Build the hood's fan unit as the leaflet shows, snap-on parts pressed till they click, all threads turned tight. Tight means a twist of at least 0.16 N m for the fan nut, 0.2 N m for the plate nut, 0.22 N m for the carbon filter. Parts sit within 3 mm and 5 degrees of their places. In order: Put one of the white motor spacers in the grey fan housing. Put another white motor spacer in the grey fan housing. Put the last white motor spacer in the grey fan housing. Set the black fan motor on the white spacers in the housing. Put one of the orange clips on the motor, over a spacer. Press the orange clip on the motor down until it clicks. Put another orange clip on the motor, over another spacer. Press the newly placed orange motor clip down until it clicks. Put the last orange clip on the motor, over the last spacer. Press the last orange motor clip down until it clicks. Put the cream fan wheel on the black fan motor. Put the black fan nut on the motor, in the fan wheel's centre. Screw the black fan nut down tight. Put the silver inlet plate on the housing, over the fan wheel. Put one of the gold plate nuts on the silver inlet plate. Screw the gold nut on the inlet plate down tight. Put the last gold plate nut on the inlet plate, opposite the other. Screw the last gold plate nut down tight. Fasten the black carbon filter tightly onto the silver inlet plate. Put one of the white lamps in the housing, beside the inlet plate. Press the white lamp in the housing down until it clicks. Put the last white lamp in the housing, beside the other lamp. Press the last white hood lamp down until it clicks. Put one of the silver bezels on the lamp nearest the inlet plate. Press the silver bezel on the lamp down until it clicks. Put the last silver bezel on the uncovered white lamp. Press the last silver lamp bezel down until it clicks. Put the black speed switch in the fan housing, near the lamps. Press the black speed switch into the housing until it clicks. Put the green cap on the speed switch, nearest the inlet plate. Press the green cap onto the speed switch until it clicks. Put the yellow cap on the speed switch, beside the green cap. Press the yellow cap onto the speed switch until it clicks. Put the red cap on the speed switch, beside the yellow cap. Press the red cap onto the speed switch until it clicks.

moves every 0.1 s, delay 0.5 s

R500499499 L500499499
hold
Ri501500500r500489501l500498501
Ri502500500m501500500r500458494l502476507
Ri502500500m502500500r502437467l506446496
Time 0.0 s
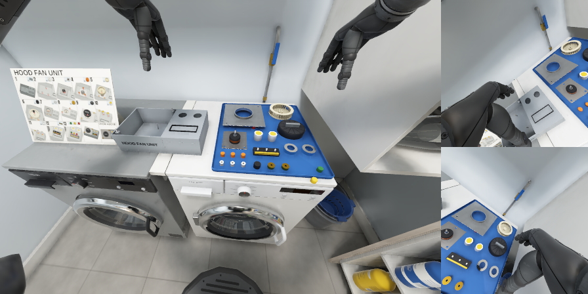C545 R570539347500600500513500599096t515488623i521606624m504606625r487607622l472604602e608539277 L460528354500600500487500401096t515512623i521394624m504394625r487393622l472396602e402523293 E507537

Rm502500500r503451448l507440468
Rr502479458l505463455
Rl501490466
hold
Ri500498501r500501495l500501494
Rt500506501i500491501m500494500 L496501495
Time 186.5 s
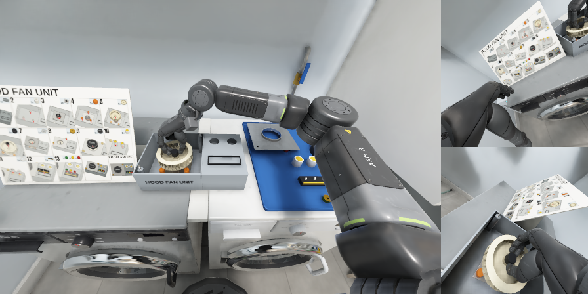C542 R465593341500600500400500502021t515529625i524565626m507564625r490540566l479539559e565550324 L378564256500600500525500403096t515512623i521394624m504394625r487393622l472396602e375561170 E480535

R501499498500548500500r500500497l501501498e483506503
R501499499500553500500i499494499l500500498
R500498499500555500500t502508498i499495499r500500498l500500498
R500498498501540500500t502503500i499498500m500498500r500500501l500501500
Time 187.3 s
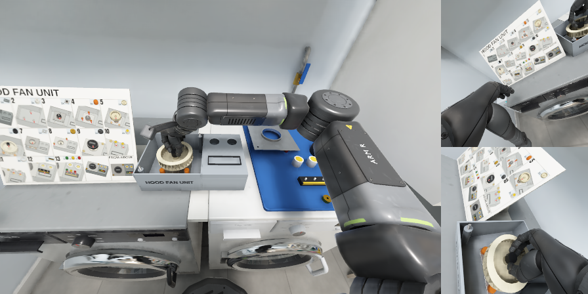C542 R466594340501600499444501583019t512531623i524565625m507564625r490540561l479540554e557544324 L378564256500600500525500403096t515512623i521394624m504394625r487393622l472396602e375562170 E480535

hold
R501500500500493500500t500498500m500501500r500500501l500500502
R500502499500485500500
R501502500500477500500t501498500r500500502
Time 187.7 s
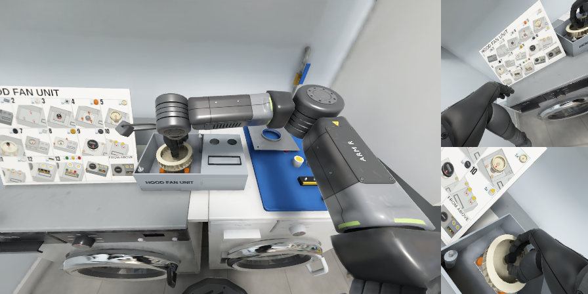C542 R466593340500600500467500594023t513529624i524567625m507566625r490540562l479540555e553543324 L378564256500600500525500403096t515512623i521394624m504394625r487393622l472396602e375562170 E480535

R501500499500474500500r500500502l500500502
R502499500500481501500r500500502
Rr500500502l500500502
Ri500501501
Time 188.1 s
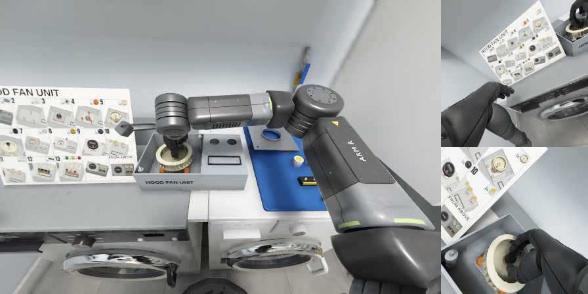C542 R466593340501600500462500592025t514527624i524567625m507568625r490540562l479540556e555544325 L378564256500600500525500403096t515512623i521394624m504394625r487393622l472396602e375562170 E480535

hold
R501499500
R501499500t500499501
R500499500
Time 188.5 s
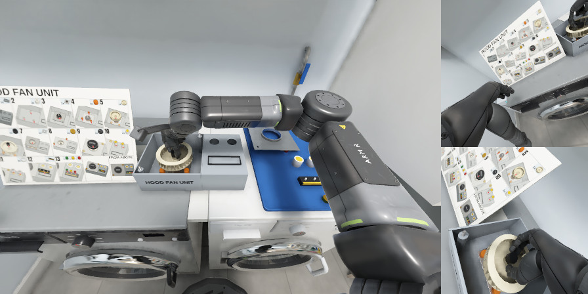C542 R465594340500600500438500578027t515526624i524567625m507568625r490540565l478540558e560547325 L378564256500600500525500403096t515512623i521394624m504394625r487393622l472396602e375562170 E480535

Rt500504500i500494499m500496500
R500499499500499500500t501506500i500494500
Ri500495500m500496500
Rt501500500i499500500m499500500
Rt501510497i499495498m499495498r500500499
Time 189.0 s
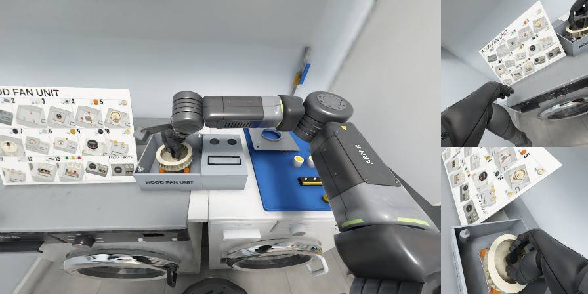C542 R465594340500600500438500578028t514525625i524569626m507568625r490540566l478540559e560547325 L378564256500600500525500403096t515512623i521394624m504394625r487393622l472396602e375562170 E480535

Rt502522492i498489496m499489495r500500497l501500498
R501499500500502500500t502524491i498488496m500488495
R501498500500505500500t502520493i498490497m500490496r500500497l501500497e496493499
R501498500500507500500t502520493m500490496r500500497e494493499
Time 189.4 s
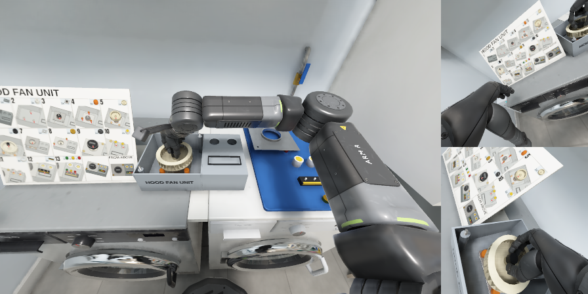C542 R465594340500600500437500578020t515529624i524564625m506565625r490540566l478540559e560547325 L378564256500600500525500403096t515512623i521394624m504394625r487393622l472396602e375562170 E480535

R501498500500508500500t503522492i498489497m500489496r500500497l500500498
R502498500500508500500t503525490i498488496m500487495r500500497l500500498
R502498500500509500500t505528488i498487495m500486494r500500497l500501498
R502498500500509500500t506529488i498486495m499485494l500501498
R501498500500509500500m499484493r499501498l500501498
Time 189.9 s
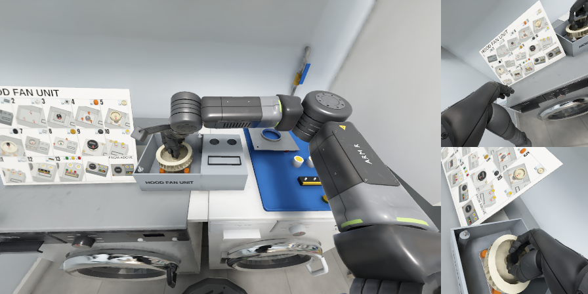C542 R465595340500600500441500581017t514531624i524562625m506564625r490540562l479540556e559546325 L378565256500600500525500403096t515512623i521394624m504394625r487393622l472396602e375562170 E480535

R501498500500508500500l500501498
R502498500500508500500
R502498500500508500500t508529488r500501499l500501499
R502498500500509500500
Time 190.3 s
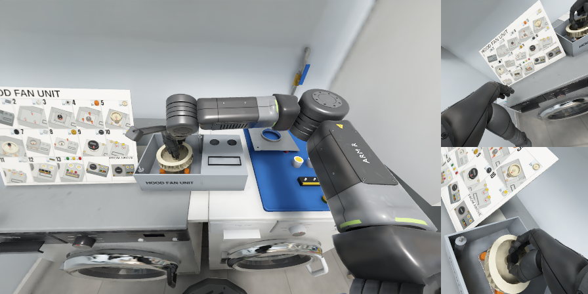C542 R465595340500600500451500587016t513532624i524561625m506564625r491540558l479541553e557545325 L378565256500600500525500403096t515512623i521394624m504394625r487393622l472396602e375562170 E480535

R502498500500509500500
R502498500500509500500r500502499
R502498500500509499500
R502498500500509499500
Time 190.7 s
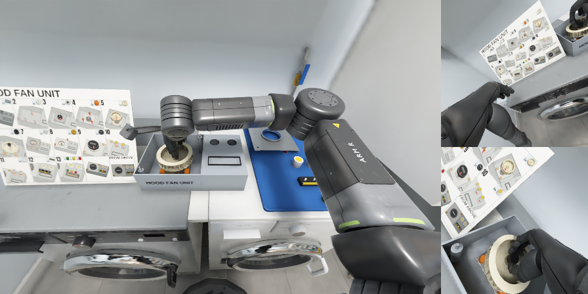C542 R465595340500600500459500591016t512532624i525561625m506564625r490541557l478542551e555545325 L378565256500600500525500403096t515512623i521394624m504394625r487393622l472396602e375562170 E480535

R502498500500509500500t510529487
R502499500500508500500
R502499500500509500500
R502498500500509500500t512529488
